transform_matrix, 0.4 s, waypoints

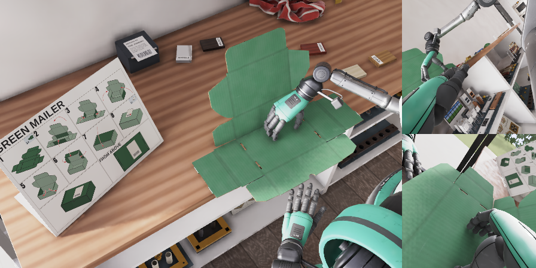R 468 -174 867, 1 0 -100, 24 97 1, 70, tips 15 4 124, 21 89 125, 4 88 125, -13 90 121, -27 92 108. L 254 -27 764, 29 -57 -77, -34 70 -63, 29, tips 56 -104 74, 27 -143 97, 5 -153 102, -18 -146 96, -40 -123 85. Base. Camera 18 594 1924, 46 -42 -78, -68 -73 -1
right matrix: -0.970 0.244 0.009 0.468 0.244 0.970 0.003 -0.174 -0.008 0.006 -1.000 0.867; gripper: 0.070; thumb: 0.015 0.004 0.124; index: 0.021 0.089 0.125; middle: 0.004 0.088 0.125; ring: -0.013 0.090 0.121; little: -0.027 0.092 0.108
left matrix: -0.897 -0.338 0.286 0.254 -0.442 0.695 -0.566 -0.027 -0.007 -0.634 -0.773 0.764; gripper: 0.029; thumb: 0.056 -0.104 0.074; index: 0.027 -0.143 0.097; middle: 0.005 -0.153 0.102; ring: -0.018 -0.146 0.096; little: -0.040 -0.123 0.085
base: 0.000 0.000 0.000

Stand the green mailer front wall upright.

right matrix: -0.969 0.245 0.004 0.467 0.245 0.969 0.001 -0.175 -0.004 0.002 -1.000 0.858; gripper: 0.071; index: 0.021 0.090 0.125; middle: 0.004 0.090 0.126; little: -0.027 0.091 0.109
left matrix: -0.901 -0.333 0.280 0.262 -0.435 0.698 -0.569 -0.028 -0.006 -0.634 -0.774 0.765; index: 0.026 -0.143 0.097; middle: 0.004 -0.153 0.103; ring: -0.018 -0.142 0.099
